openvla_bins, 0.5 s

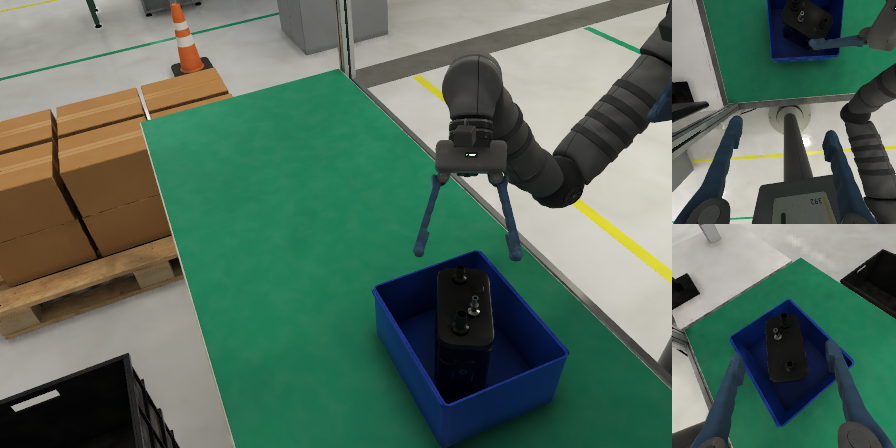R 194 40 800, -3 100 0, -99 -3 15, 124. L 424 -96 631, 8 75 66, -15 -65 75, 124. Camera 1612, -9 -75 -66

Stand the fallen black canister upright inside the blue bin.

128 103 124 128 128 128 255 128 128 128 128 128 128 255
